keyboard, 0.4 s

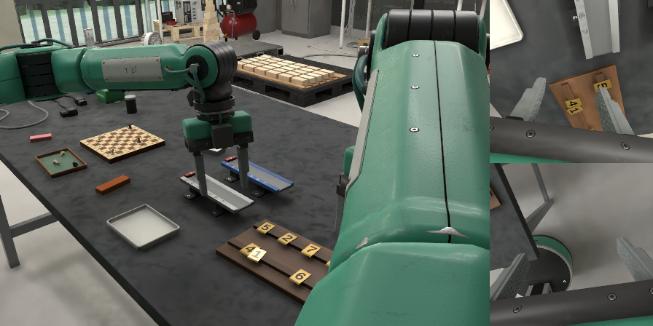R 135 298 363, 0 100 0, 58 0 -81, 110. L -46 397 735, 7 99 -13, 96 -3 28, 63. Camera 1297, -1 44 90, 100 2 0

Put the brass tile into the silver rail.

L> d34 f13 s56 k3 q25 l2 x11
